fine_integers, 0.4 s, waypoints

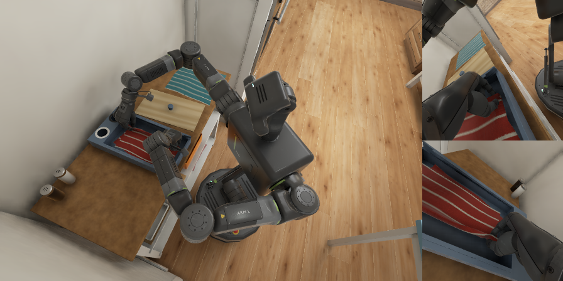R 455 -409 31, -3 3 -100, 80 60 0, 0, tips 16 39 124, 17 53 125, 7 45 63, -10 43 56, -22 42 51. L 300 -227 27, -1 -2 -100, 73 69 -2, 0, tips 15 -38 123, 16 -60 124, 7 -44 67, -10 -40 59, -21 -40 53. Base. Camera 426 220 834, -31 -44 -85, -89 45 9
45468,-40913,3067,-13945,-27712,-279,0,1612,3904,12369,1681,5343,12480,654,4511,6274,-1024,4304,5597,-2185,4176,5101,30048,-22718,2747,-12401,-28852,377,0,1540,-3818,12251,1645,-6048,12398,655,-4391,6652,-980,-4019,5927,-2114,-3977,5338,0,0,0

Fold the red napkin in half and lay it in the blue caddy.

45451,-40956,3038,-13945,-27712,-291,0,1706,5195,11875,1857,4218,12073,650,4475,6321,-1058,4249,5571,-2139,4171,5098,29406,-23282,2469,-12425,-28829,378,412,1512,-3425,12415,1478,-6470,12548,658,-4384,7002,-972,-4093,6208,-2133,-3957,5629,-4,0,1
